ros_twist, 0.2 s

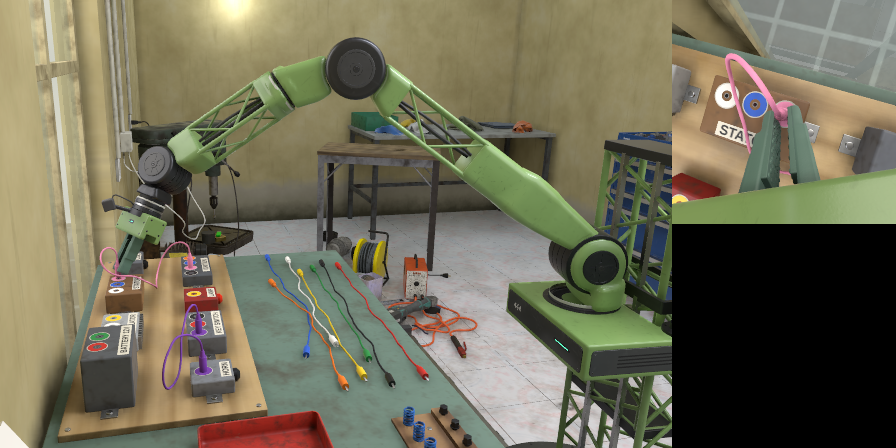R 1109 -65 913, 42 29 -86, 57 -82 0, 10. Base. Camera 881 1216 1374, -18 -95 -27, -98 18 2

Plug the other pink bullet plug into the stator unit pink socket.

twist: {linear: {x: 0.003, y: 0.002, z: -0.041}, angular: {x: 0.00, y: 0.00, z: 0.00}}
gripper: {position: 0.000}
cmd_vel: {linear: {x: 0.000, y: 0.000}, angular: {z: 0.00}}
